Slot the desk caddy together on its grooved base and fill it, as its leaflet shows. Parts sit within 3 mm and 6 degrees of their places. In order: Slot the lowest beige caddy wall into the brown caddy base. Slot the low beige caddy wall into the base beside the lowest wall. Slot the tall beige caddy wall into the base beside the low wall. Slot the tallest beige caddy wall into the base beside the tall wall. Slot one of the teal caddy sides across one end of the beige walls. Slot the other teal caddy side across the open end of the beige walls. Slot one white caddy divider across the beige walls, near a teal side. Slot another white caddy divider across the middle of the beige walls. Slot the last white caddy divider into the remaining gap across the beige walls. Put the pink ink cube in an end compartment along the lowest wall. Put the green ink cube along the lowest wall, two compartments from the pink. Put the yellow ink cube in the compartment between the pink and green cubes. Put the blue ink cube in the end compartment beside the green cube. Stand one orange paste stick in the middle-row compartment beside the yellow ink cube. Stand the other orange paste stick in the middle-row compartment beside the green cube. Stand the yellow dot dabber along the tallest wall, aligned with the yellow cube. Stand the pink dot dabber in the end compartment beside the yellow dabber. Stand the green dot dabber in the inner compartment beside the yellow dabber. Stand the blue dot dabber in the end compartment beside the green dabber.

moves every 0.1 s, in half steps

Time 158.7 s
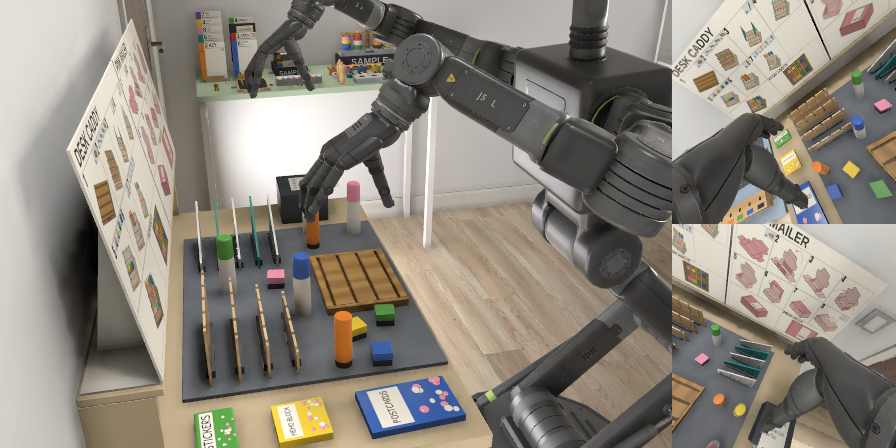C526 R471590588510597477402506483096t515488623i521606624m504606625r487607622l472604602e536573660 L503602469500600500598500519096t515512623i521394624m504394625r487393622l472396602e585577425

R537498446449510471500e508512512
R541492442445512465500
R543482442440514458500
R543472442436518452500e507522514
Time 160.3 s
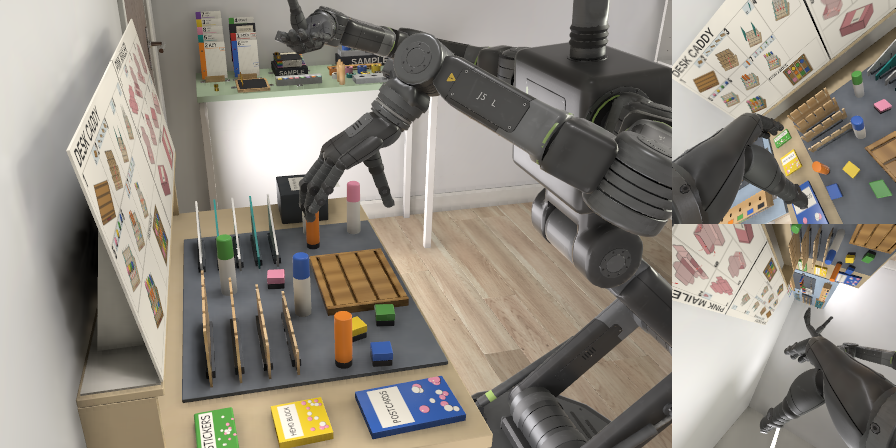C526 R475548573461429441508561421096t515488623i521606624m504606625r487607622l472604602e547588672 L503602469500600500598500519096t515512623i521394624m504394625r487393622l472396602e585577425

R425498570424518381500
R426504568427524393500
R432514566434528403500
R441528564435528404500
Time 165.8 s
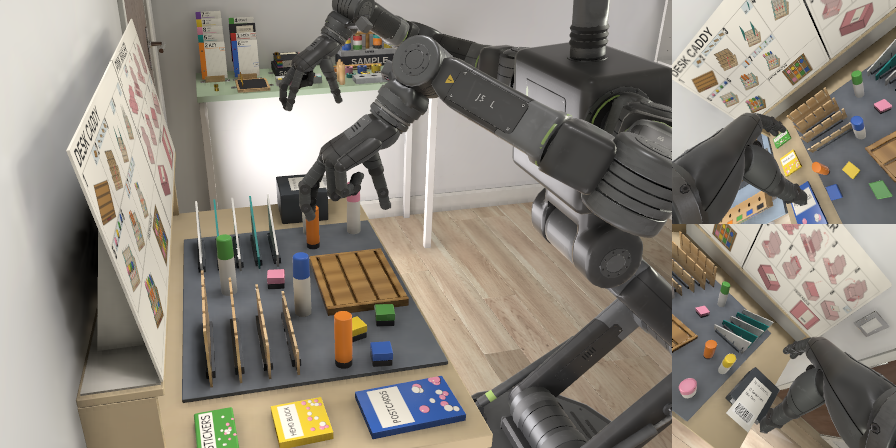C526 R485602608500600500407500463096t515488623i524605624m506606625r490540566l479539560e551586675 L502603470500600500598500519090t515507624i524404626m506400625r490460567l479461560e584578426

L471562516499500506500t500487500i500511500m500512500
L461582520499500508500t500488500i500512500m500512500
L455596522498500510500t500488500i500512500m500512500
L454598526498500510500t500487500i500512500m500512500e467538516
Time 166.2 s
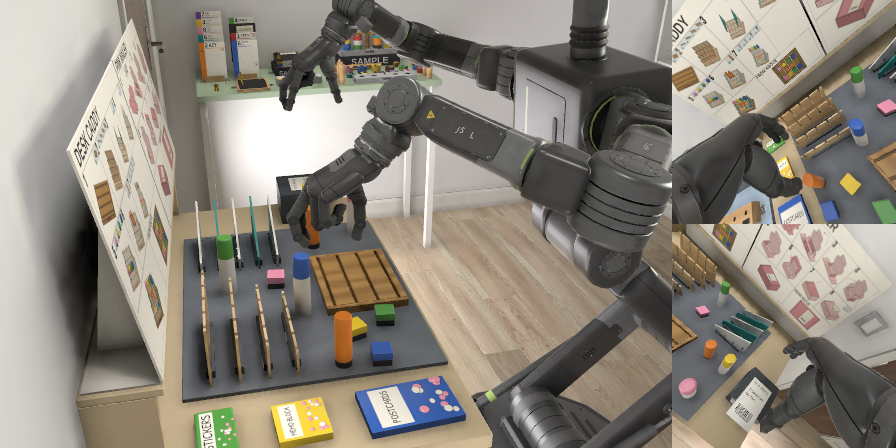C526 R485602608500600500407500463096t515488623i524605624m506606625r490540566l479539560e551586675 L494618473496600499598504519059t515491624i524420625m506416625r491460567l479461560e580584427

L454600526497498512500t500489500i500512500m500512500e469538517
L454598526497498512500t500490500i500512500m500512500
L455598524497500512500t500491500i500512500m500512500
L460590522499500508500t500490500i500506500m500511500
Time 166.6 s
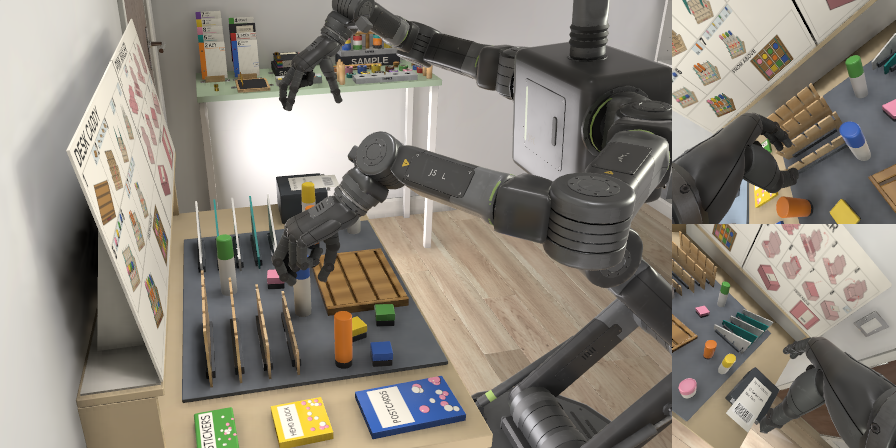C526 R485602608500600500407500463096t515488623i524605624m506606625r490540566l479539560e551586675 L484638479489599497597511520030t515478624i524435626m506431626r491460567l479461560e573592431

L468572519499500506500t500490500i500504500m500505500
L476552514500500504500t500499499i500503499m500501499
L483538508t501492497i499506498m500506498r499500498l500499498
L489528504t500497500i499500500m501502500r499500499l500500499e490510509
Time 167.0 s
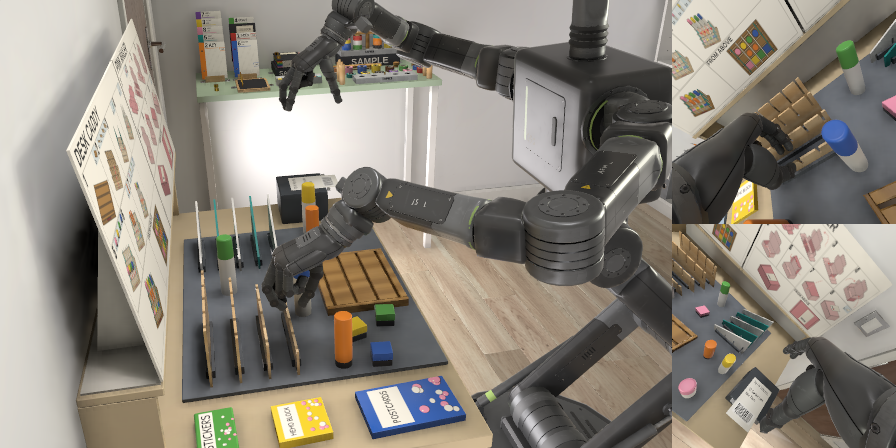C526 R485602608500600500407500463096t515488623i524605624m506606625r490540566l479539560e551586675 L479650482486599497597514520016t515470623i524441625m506438625r490460566l479461559e569599435

L497524503t500494499i499502500m500502499r500500499
L500518500t501488497i499505499m500504498r500500497l500500498
Lt500503501i501499501m500499501r500500501l500500501
Lt500499500i500499500m500501500r500499500l501500500
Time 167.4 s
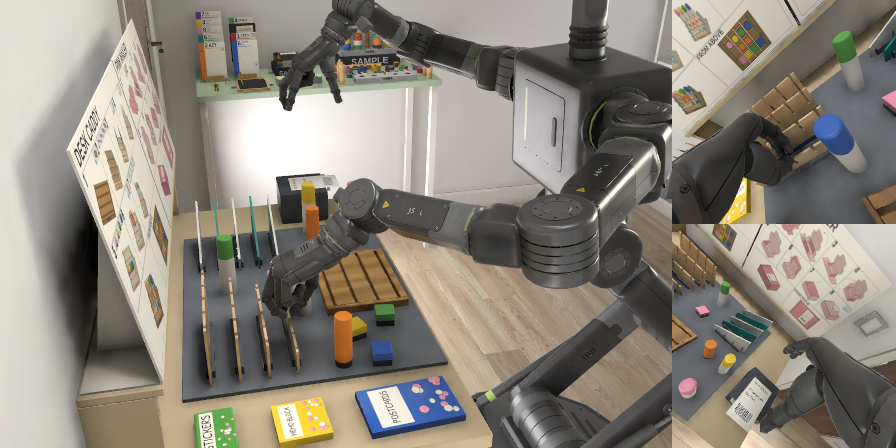C526 R485602608500600500407500463096t515488623i524605624m506606625r490540566l479539560e551586675 L478654482486599497597514520004t516461622i523444624m506441624r490460564l478461558e568600436

Lt499507503i501495501m500497502r500500502l500500502
Lt499503501r500500501l500500501
hold
Lt500501500
hold
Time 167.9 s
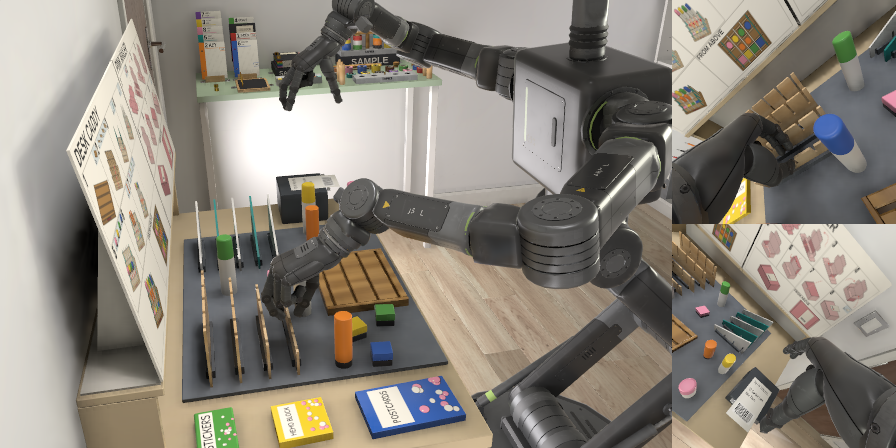C526 R485602608500600500407500463096t515488623i524605624m506606625r490540566l479539560e551586675 L478654482486599497597514520014t515467624i524439625m506439626r490460566l478461560e568600436

L503496497
hold
L503496499
hold
hold
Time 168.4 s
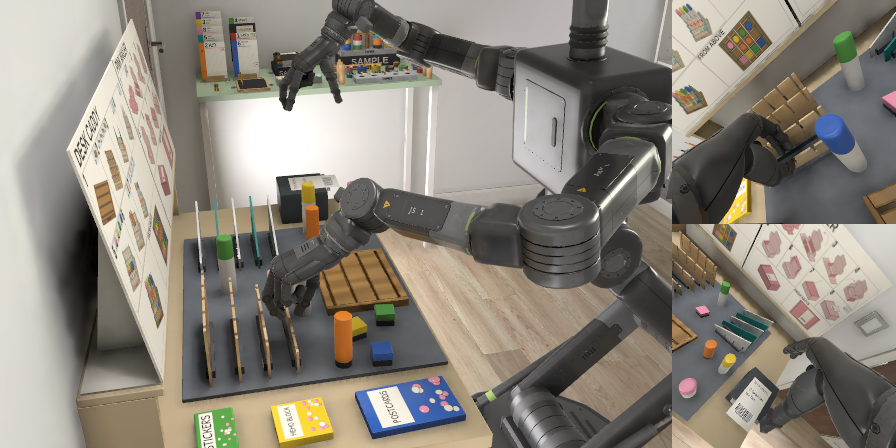C526 R485602608500600500407500463096t515488623i524605624m506606625r490540566l479539560e551586675 L478654482486599497597514520014t515467624i524439625m506439626r490460566l478461560e568600436

L500510500
L500522500499500502500
L502530501
L503528499t500498500i500503500m500503500
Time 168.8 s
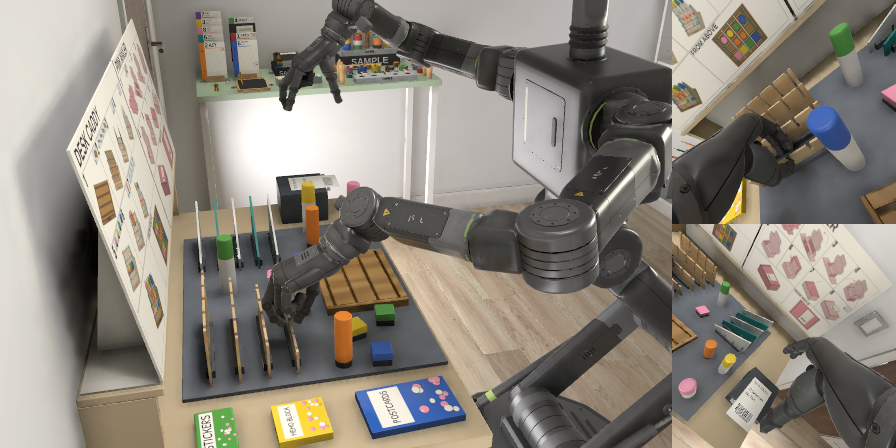C526 R485602608500600500407500463096t515488623i524605624m506606625r490540566l479539560e551586675 L478658482485599497597515519014t515467624i524439625m506439626r490460566l478461560e568602436

L503520499t500495500i500505500m500505500
L501510498i500505500m500506500
Lt500496500i500506500m500506500
Lt500496500i500506500m500506500
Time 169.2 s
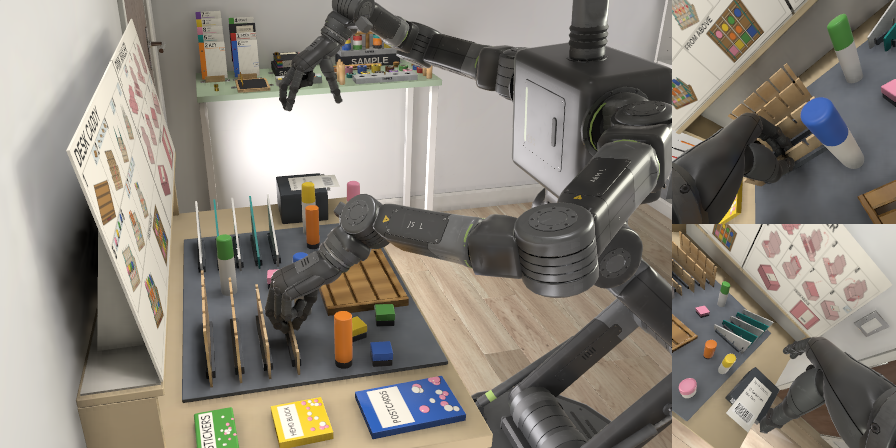C526 R485602608500600500407500463096t515488623i524605624m506606625r490540566l479539560e551586675 L478661482485599497597515520002t515463624i524445626m506446626r490460566l478461560e568604436

Lt500496500i500505500
Lt500495498i499503499m500503498r500500499l501500499
Lt501488495i498505497m500505496r500500497l501500497
Lt502483493i498507496m499508495
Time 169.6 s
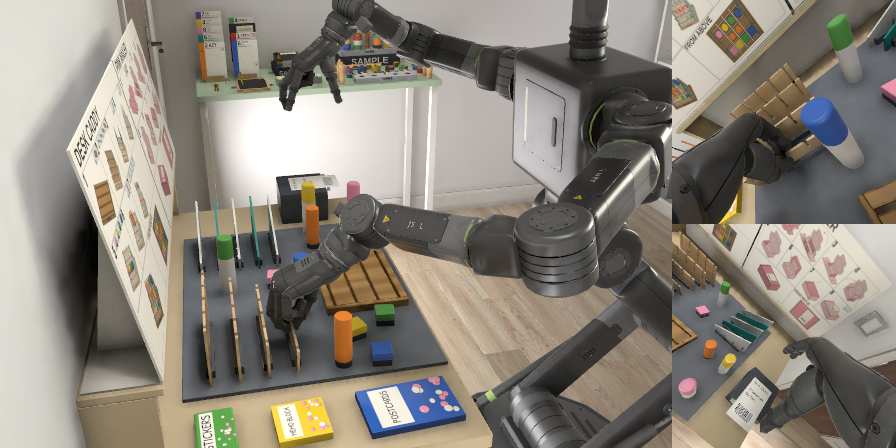C526 R485602608500600500407500463096t515488623i524605624m506606625r490540566l479539560e551586675 L478661482485599497597515520000t515461624i524447625m507447625r490460564l479461558e568604436

L503498499m499507496r500500497l501500497
Lt502484494i498508497m499508496r500500497
Lr500500497l501500498
Lr500500497l500500498
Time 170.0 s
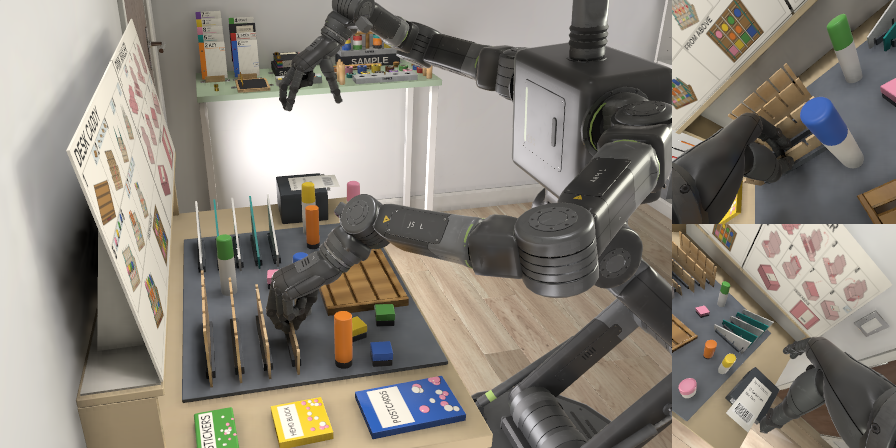C526 R485602608500600500407500463096t515488623i524605624m506606625r490540566l479539560e551586675 L478661482485599497597515519000t515461624i524447625m506447625r490460561l479461555e568604436

hold
Lr500499497l500500498
L503494499
L503486499
L503474499r499499499l500499499
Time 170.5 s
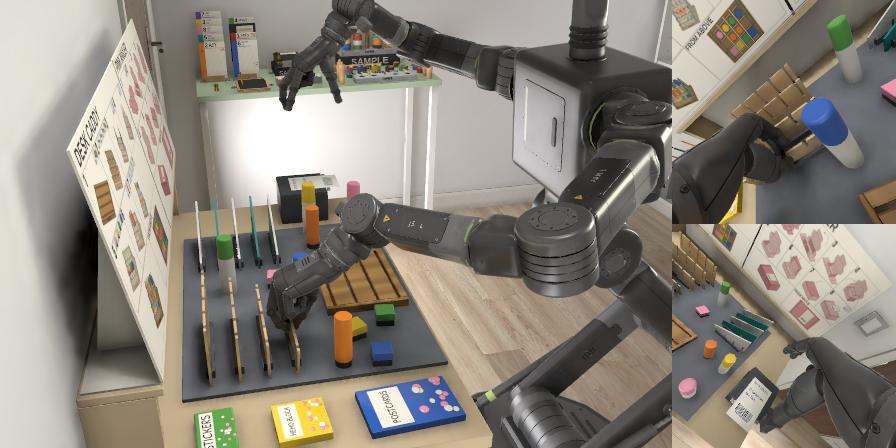C526 R485602608500600500407500463096t515488623i524605624m506606625r490540566l479539560e551586675 L478660482485599497597515519000t515461624i524447625m506447625r490459558l479461553e568604436

L503458499
L501440498e497468497
L500420500r500499499l500499499e498458495
L502404501e497452497
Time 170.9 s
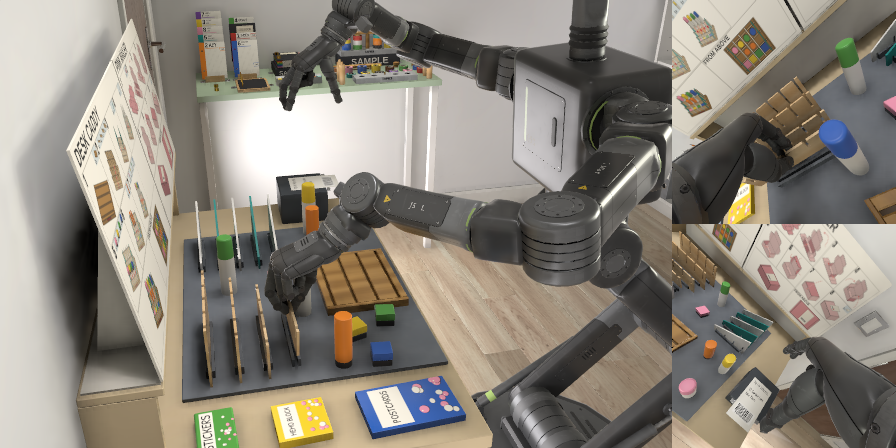C526 R485602608500600500407500463096t515488623i524605624m506606625r490540566l479539560e551586675 L478649482485599497597515520000t515461624i524447625m506447625r490459557l478460552e568598435

L502388501e500450496
L503380499r500499499l500499499e498446499
L504386502501500498500e497450501
L505394504e492452508
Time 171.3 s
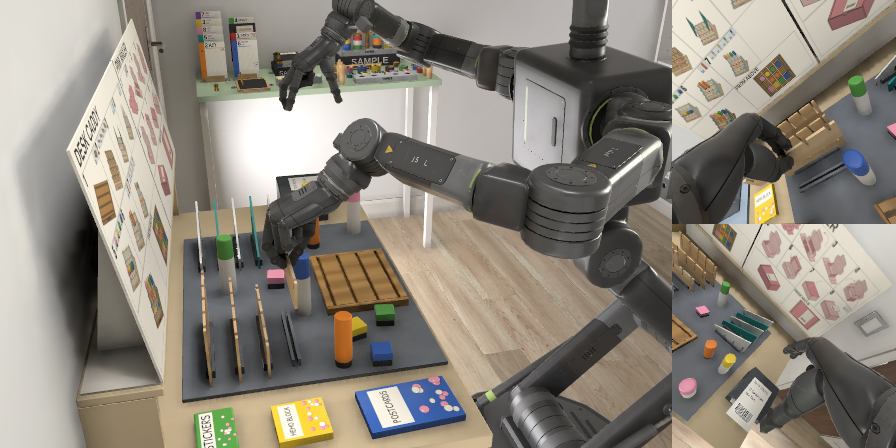C526 R485602608500600500407500463096t515488623i524605624m506606625r490540566l479539560e551586675 L478627482485599497597515520000t515461624i524447625m506447625r490457556l478458551e568588435

L510416517499500497500
L519440537
L533470563499500497500
L544490585499500497500
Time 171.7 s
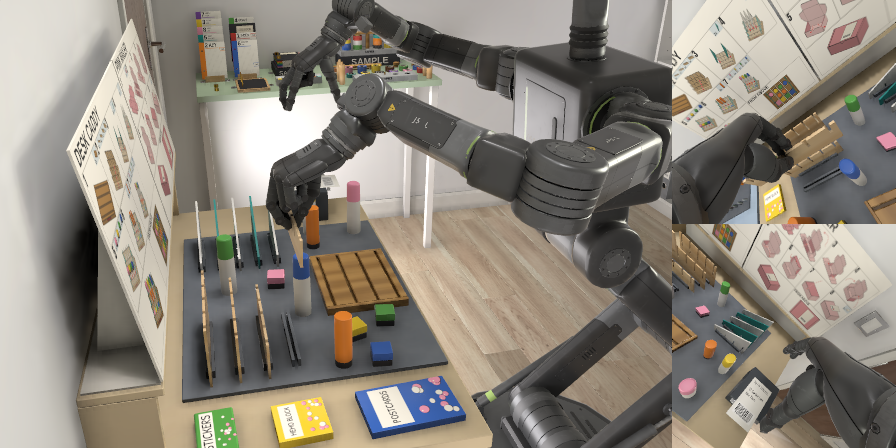C526 R485602608500600500407500463096t515488623i524605624m506606625r490540566l479539560e551586675 L481615489487599496597514520000t515461624i524447625m506447625r490457556l478458550e566582437

L550496601499500497500
L552498606497500497500e459480543
L554498607
L554498605497500497500
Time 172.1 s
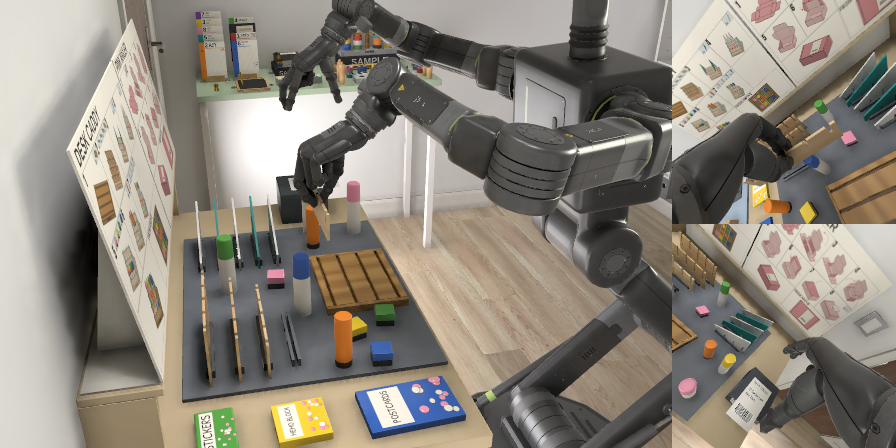C526 R485602608500600500407500463096t515488623i524605624m506606625r490540566l479539560e551585675 L491615509488599495597513519000t515461624i524447625m506447625r490457556l478458550e558579446

L550504594
L542508582499500497500
L530528557
L519556532499500497500e481522522
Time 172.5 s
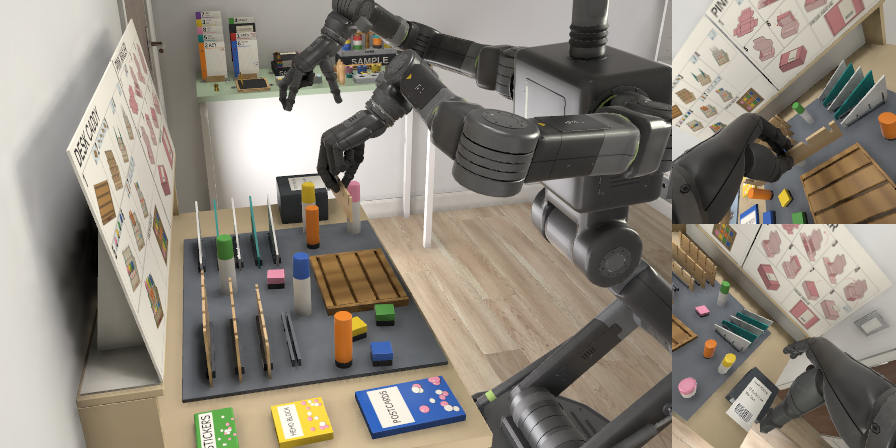C526 R485602609500600500407500463096t515488623i524605624m506606625r490540566l479539560e551586675 L500617526490599494597511519000t515461624i524447625m506447625r490457556l478458550e550579457

L510584513e489538510
L504604502e493552506
L503606499e497556503
L505600498e498556504
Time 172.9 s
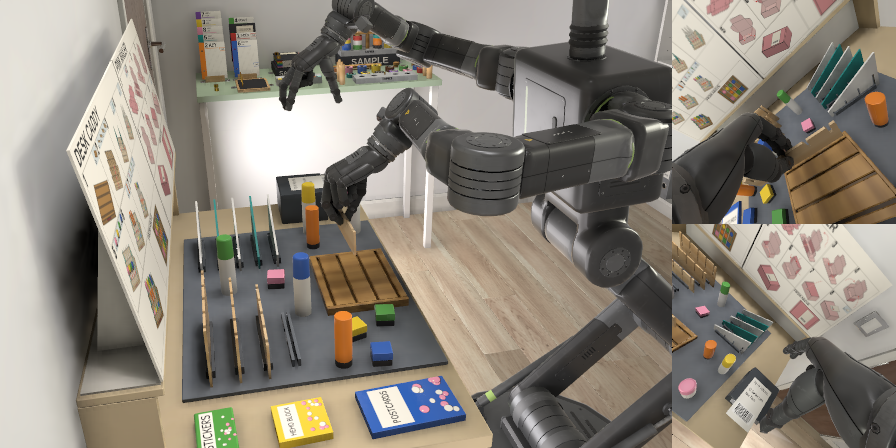C526 R485602608500600500407500463096t515488623i524605624m506606625r490540566l479539560e551586675 L500636527491599493598510520000t515461624i524447625m506447625r490457556l478458550e549588458

L517582501e499546502
L531560505
L546540509
L555522509
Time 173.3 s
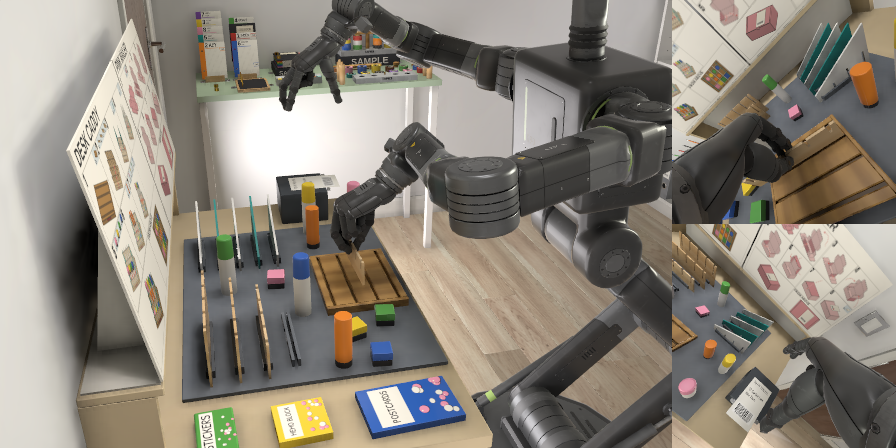C526 R485602608500600500407500463096t515488623i524605624m506606625r490540566l479539560e551586675 L505650528491599493598510519000t515461624i524447625m506447625r490457556l478458550e549596458

L561514511
L562510512
L559508511e495508511
L549506508
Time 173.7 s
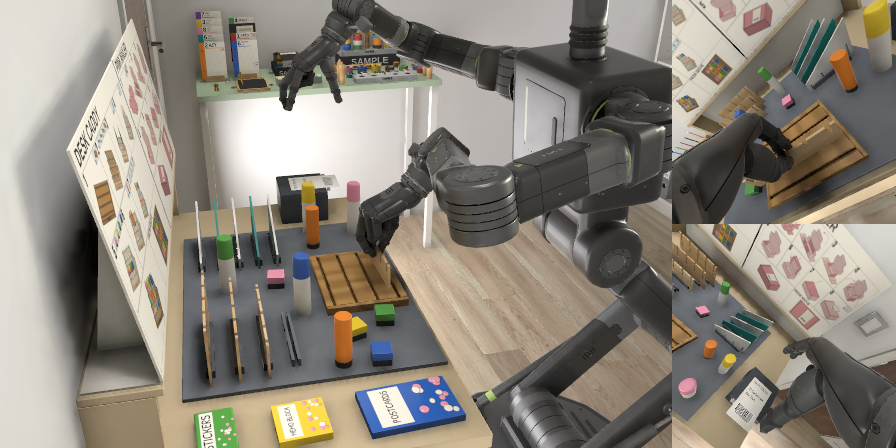C526 R485602608500600500407500463096t515488623i524605624m506606625r490540566l479539560e551586675 L517653531491599494598510519000t515461624i524447625m506447625r490457556l478458550e548599460

L535502505
hold
hold
hold
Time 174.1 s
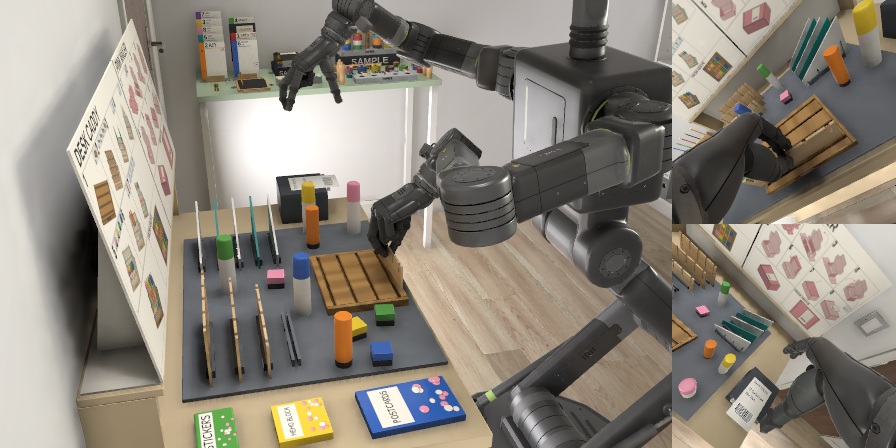C526 R485602608500600500407500463096t515488623i524605624m506606625r490540566l479539560e551586675 L521653531491599493598510519000t515461624i524447625m506447625r490457556l478458550e548599460

L501504498
L501508498502502501500
L501510498
L501506498
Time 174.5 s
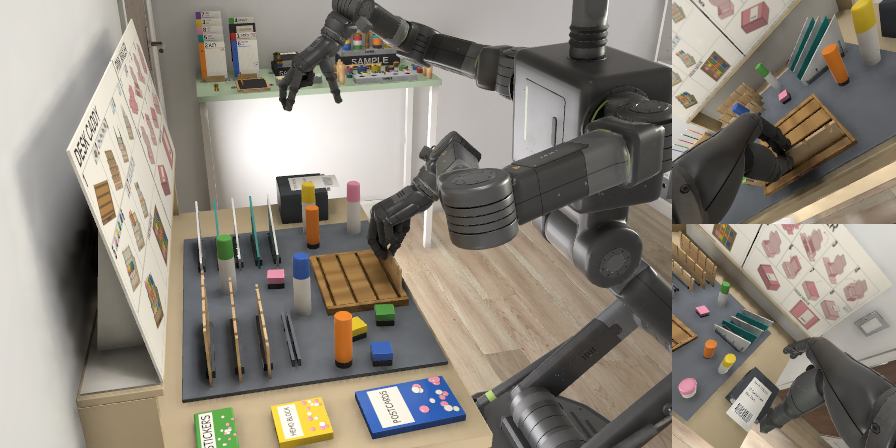C526 R485602608500600500407500463096t515488623i524605624m506606625r490540566l479539560e550586675 L521655532490599494598511519000t515461624i524447625m506447625r490457556l478458550e548600460

L503506499
L503508499
L502508501
L501508503502500501500
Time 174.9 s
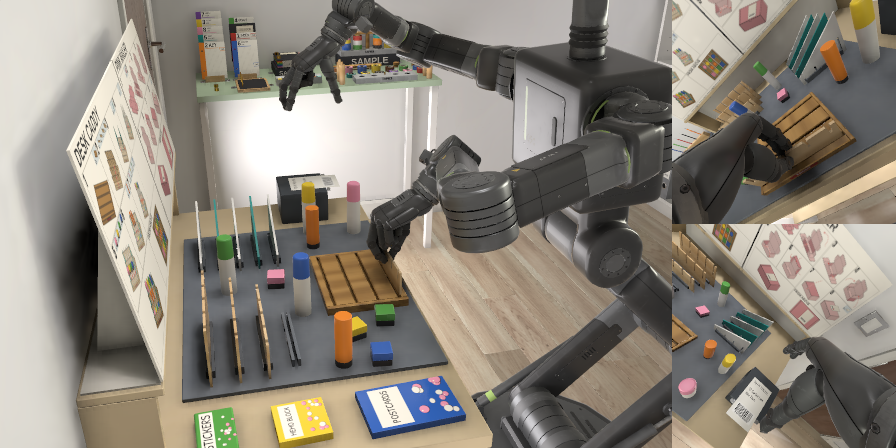C526 R485602608500600500407500463096t515488623i524605624m506606625r490540566l479539560e551586675 L521657532491599494598510519000t515461624i524447625m506447625r490457556l478458550e548602460

L502506501504500502500
L503506499505500502500
L503506497505500502500
L502506496
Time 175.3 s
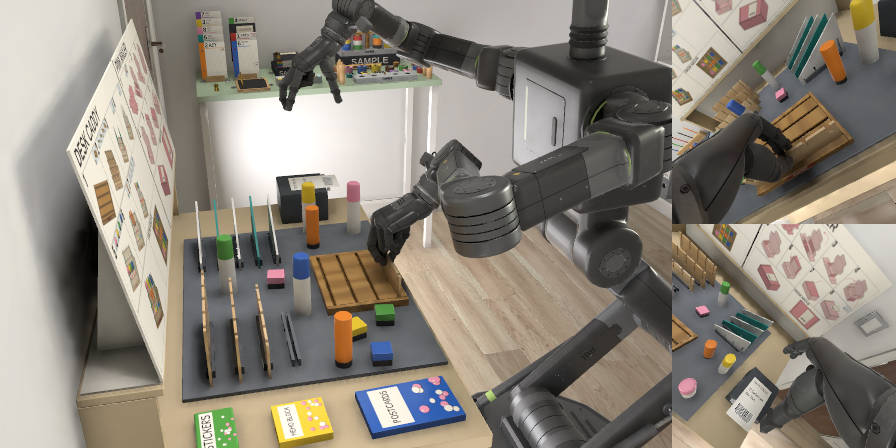C526 R485602608500600500407500463096t515488623i524605624m506606625r490540566l479539560e551586675 L521658532489599497598511519000t515461624i524447625m506447625r490457556l478458550e549603459

L502506496502500501500
L502506496
L503502499
hold
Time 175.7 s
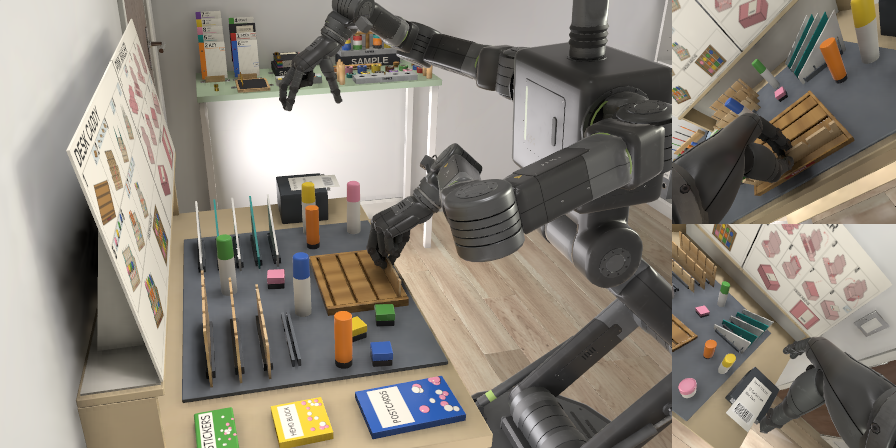C526 R485602609500600500407500463096t515488623i524605624m506606625r490540566l479539560e551586675 L521659532489599498598511519000t515461624i524447625m506447625r490457556l478458550e550604459

hold
hold
hold
L503498499t502488496i499506498m500506498
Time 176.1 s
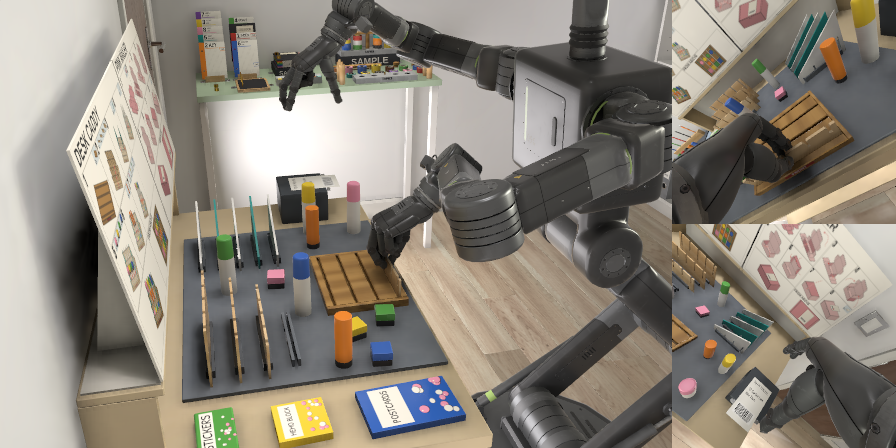C526 R485602608500600500407500463096t515488623i524605624m506606625r490540566l479539560e551586675 L521659532489599498598511519000t515461624i524447625m506447625r490457556l478458550e550604459

Lt500496499i500502499m500502499
Lt500501500i500499500m500499500
L502498501t500501500
Lt500502500i500498500m500498500
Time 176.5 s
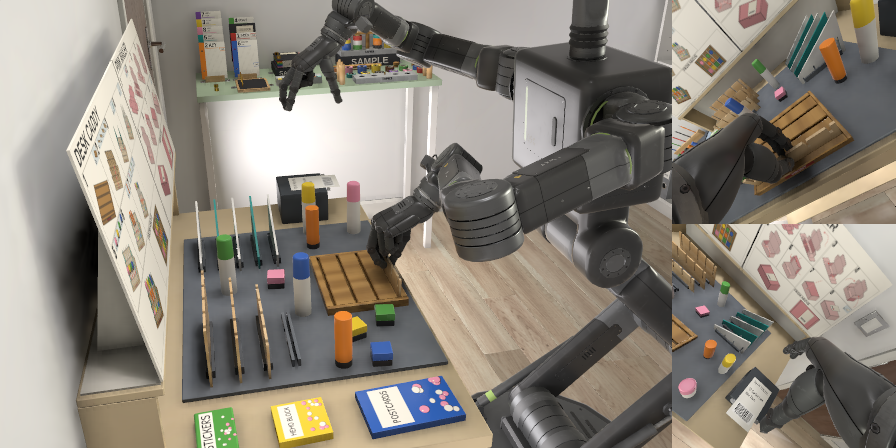C526 R485602608500600500407500463096t515488623i524605624m506606625r490540566l479539560e551586675 L521659532489599498598511519003t515463624i524446626m506446626r490457556l478458550e550604459

Lt500502500i500498500m500498500
Li500497500m500498500
Li500497500m500497500r500501502l501501502
Lr500501503l500501503
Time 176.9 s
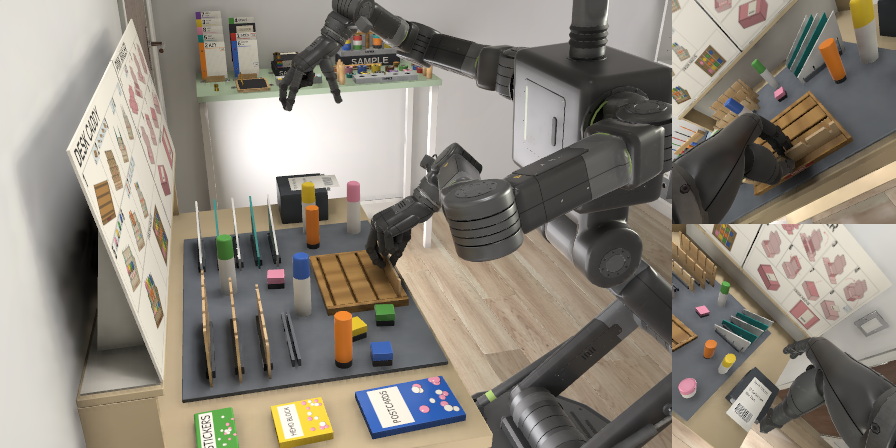C526 R485602608500600500407500463096t515488623i524605624m506606625r490540566l479539560e551586675 L521659532489599498598511519007t515465624i524442625m506443625r490458557l478459552e549604459

Lm500498500r500502507l501502506
Ll500501504
Lr500500504l500500502
Lt500501500r500500502l500500502
Lr500500502
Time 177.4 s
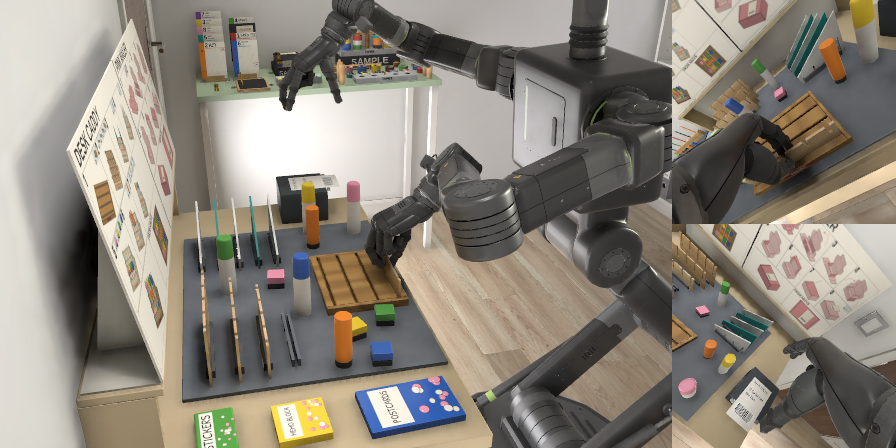C526 R485602608500600500407500463096t515488623i524605624m506606625r490540566l479539560e551586675 L521659532489599498598511519009t515465624i524442625m506441626r490460564l478460557e549604459

Lr500500502
Lr500500502l501500501
L503490499t500502500i500497500m500497500l501500501
L503478499
L503462499m500498500l500501501e496474500
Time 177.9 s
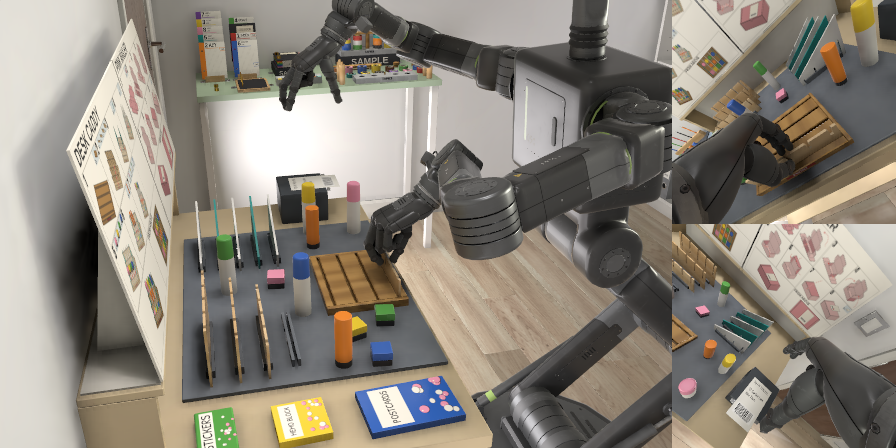C526 R485602608500600500407500463096t515488623i524605624m506606625r490540566l479539560e551586675 L521657532489599498598511519013t515467624i524439625m507439625r490460566l479460559e549603459

L503452497e495466498
L503442499
L503436499
L501438498
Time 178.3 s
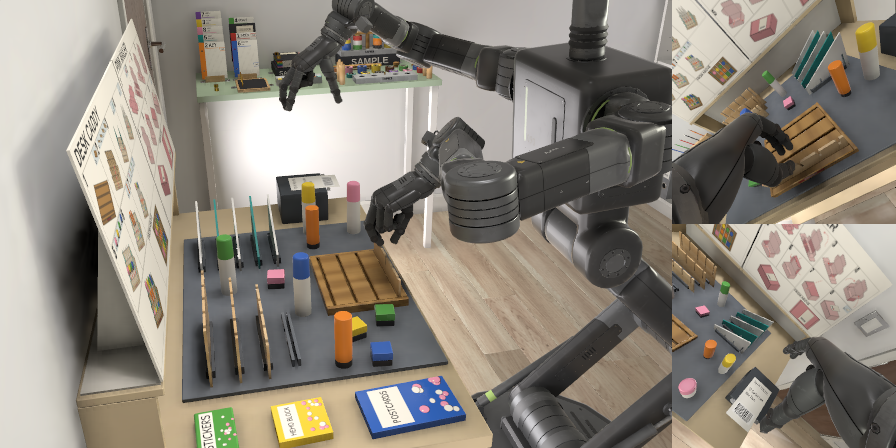C526 R485602609500600500407500463096t515488623i524605624m506606625r490540566l479539560e550586675 L521646532489599498598511519014t515467624i524439625m507438625r490460566l479461559e548597458

L501456498
L496462494
L489452486e506466487
L471444467
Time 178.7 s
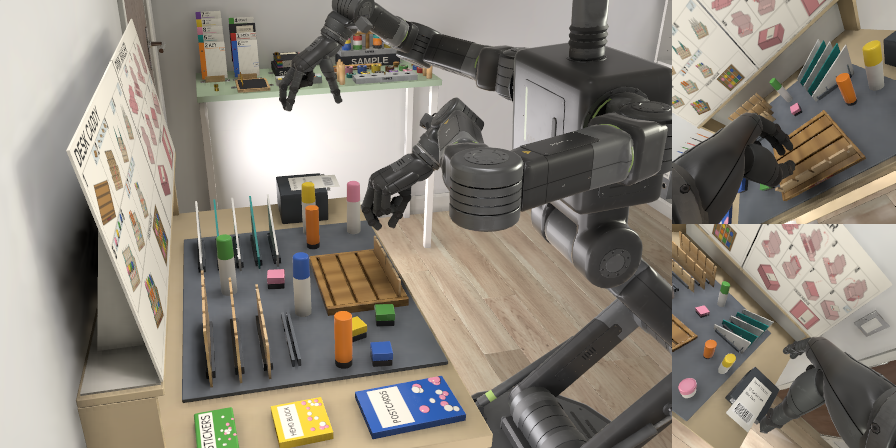C526 R485602609500600500407500463096t515488623i524605624m506606625r490540566l479539560e550586675 L519637530489599498598511519014t515467624i524439625m507439625r490460566l479461559e549592457

L450452445
L432468426
L421482417499500502500
L416492413e541496451
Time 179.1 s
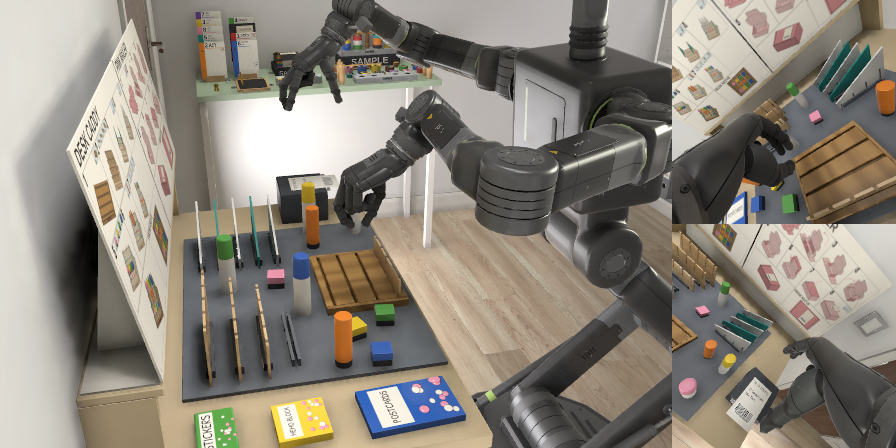C526 R485602608500600500407500463096t515488623i524605624m506606625r490540566l479539560e550586675 L505631516489599497598511519014t515467624i524439625m507438626r490460566l479461559e556588447

L417498415500500504500e537498460
L415498415e532500468
L419498416e527504475
L418498414498498504500e519506482
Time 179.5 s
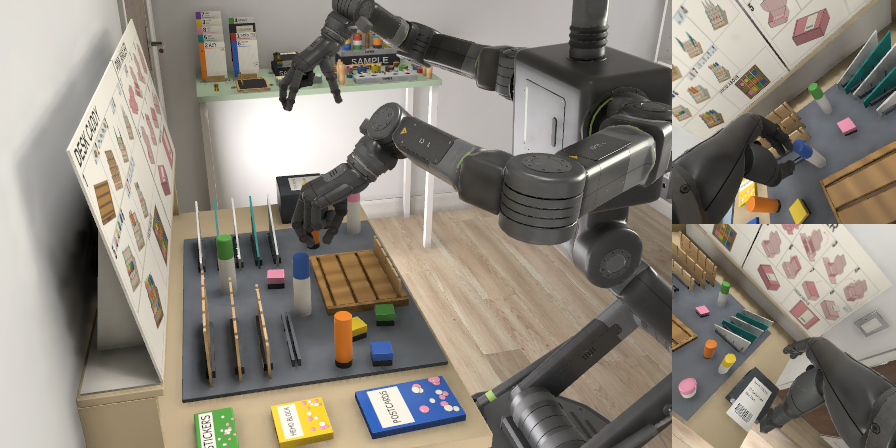C526 R485602608500600500407500463096t515488623i524605624m506606625r490540566l479539560e551586675 L488631500488599497597513519014t515467624i524439625m507438626r490460566l479461559e562588440

L418498414e511506490
L419506416500500504500e504508495
L420514419
L436524432
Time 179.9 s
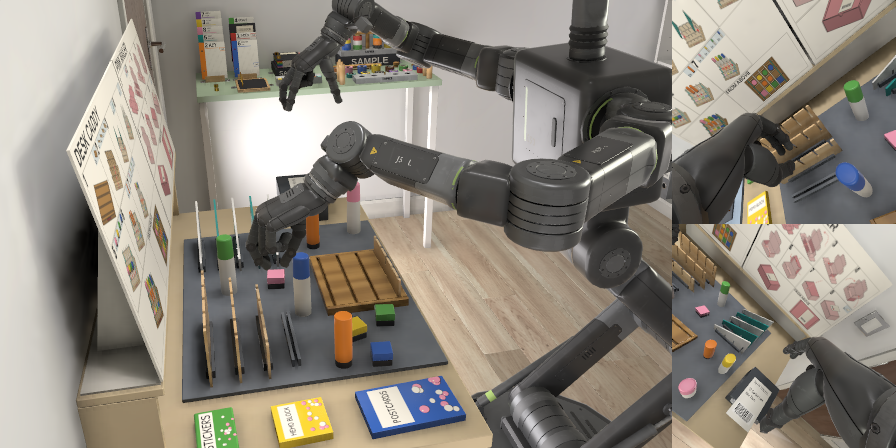C526 R485602608500600500407500463096t515488623i524605624m506606625r490540566l479539560e551586675 L471633484486599497597514519014t515467624i524439625m507438626r490460566l479461559e564589439

L458534457
L479538478
L492532492
L501532498499498502500
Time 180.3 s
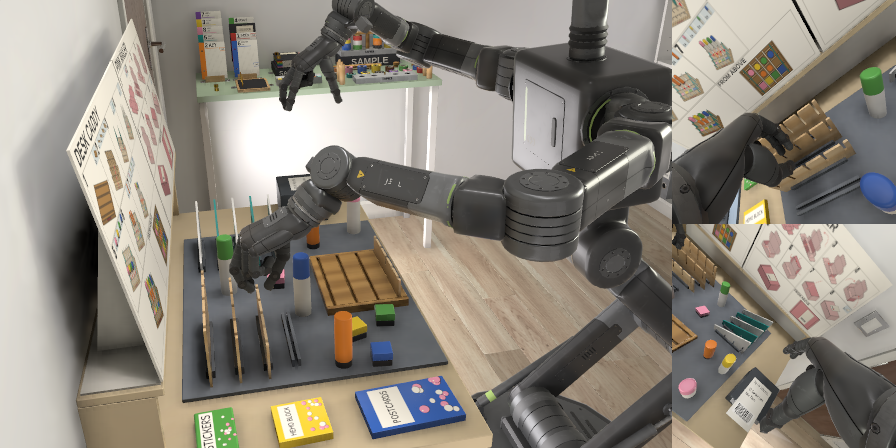C526 R485602608500600500407500463096t515488623i524605624m506606625r490540566l479539560e551586675 L467640480486599497597514519014t515467624i524439625m507438626r490460566l479461559e563593439

L504540502
L504546502
L502538501e498512504
L503524499
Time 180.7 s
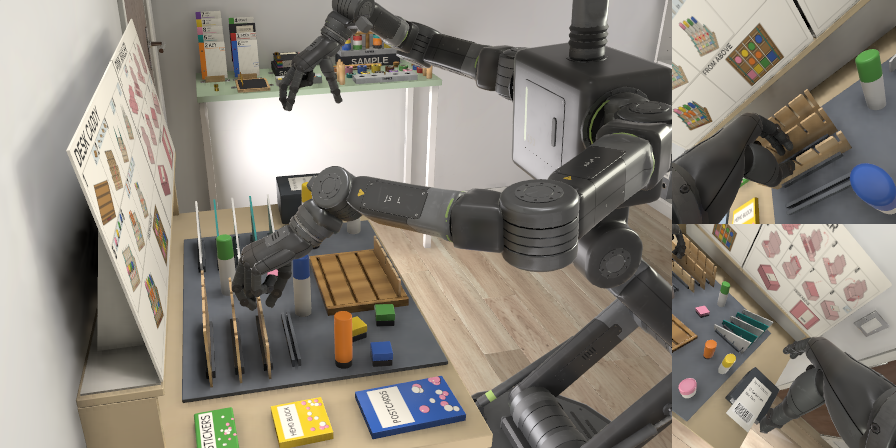C526 R485602608500600500407500463096t515488623i524605624m506606625r490540566l479539560e551586675 L467648480485599497597515520014t515467624i524439625m507438626r490460566l479461559e563597440

L503508499
hold
hold
L502510501
L500522500
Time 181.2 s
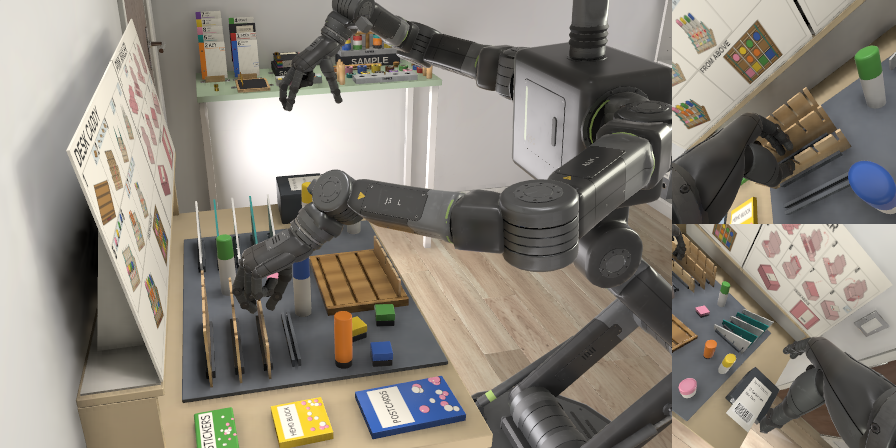C526 R485602608500600500407500463096t515488623i524605624m506606625r490540566l479539560e551586675 L467650480485599497597515520014t515467624i524439625m507438626r490460566l479461559e563597440

L502530501
L501526498t500498500i500503500m500503500
L503518499t500495500i500505500m500506500
L503510499i500506500
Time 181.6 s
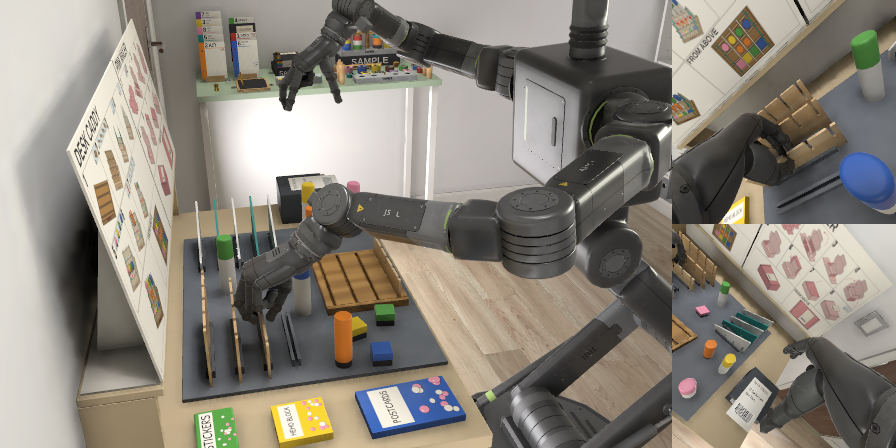C526 R485602608500600500407500463096t515488623i524605624m506606625r490540566l479539560e551586675 L467655480485599497597515520009t515465624i524441626m507441626r490460566l479461559e563600441

L503502499t500496500i500506500m500506500
Lt500496500i499506500m500506500
Lt500496500
Lt501495498i499503498m499502498r500500499
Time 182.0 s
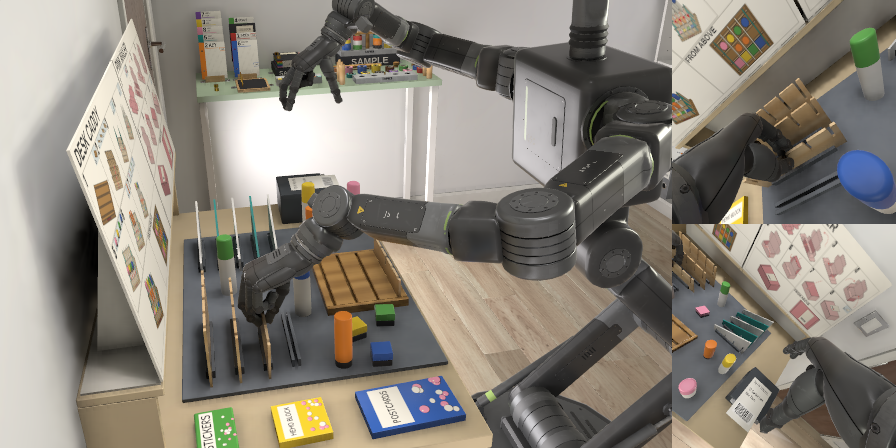C526 R485602608500600500407500463096t515488623i524605624m506606625r490540566l479539560e551586675 L467656480485599497597515520001t514463625i524447626m507447627r490460566l479461559e563600441

Lt502488495i499505497m499505496r500500497l501499498
Lt502482492i498507496m499507495
Lt502484494r500500497l501500497
Li498508497r500500497l500500498
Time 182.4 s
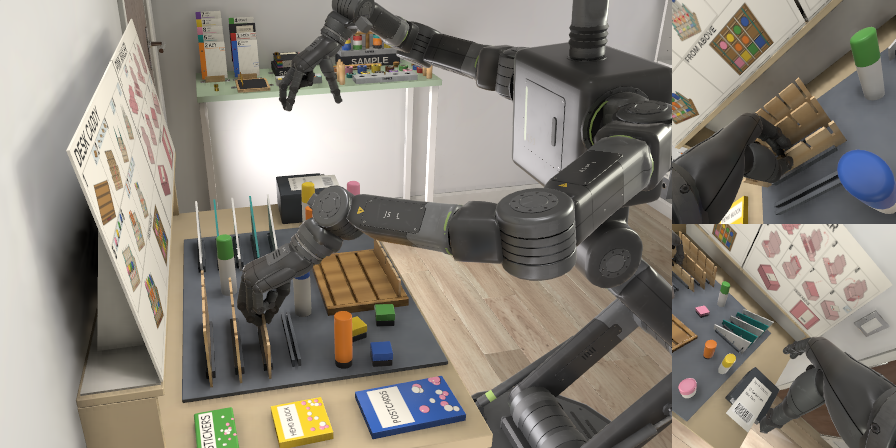C526 R485602608500600500407500463096t515488623i524605624m506606625r490540566l479539560e551586675 L467656480485599497597515520000t515461623i523447625m506447625r490460563l479461557e563600441

Lm500508496r500500497l500500498
Lr500500497l500500498
hold
Lr500499497l500499498
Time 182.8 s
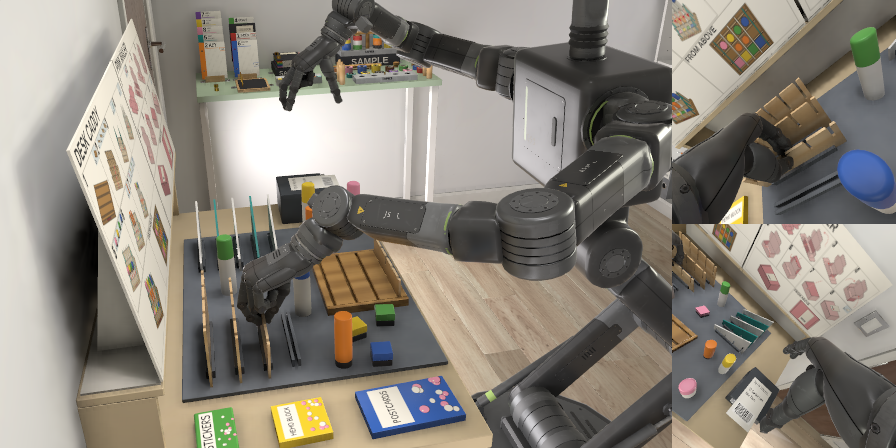C526 R485602608500600500407500463096t515488623i524605624m506606625r490540566l479539560e551586675 L467656480485599497597515520000t515461624i524447625m507447625r490460559l479461554e563600441

L503496499
L503486499r500499498l500499498
L503474499
L500456500r499499499l500499498
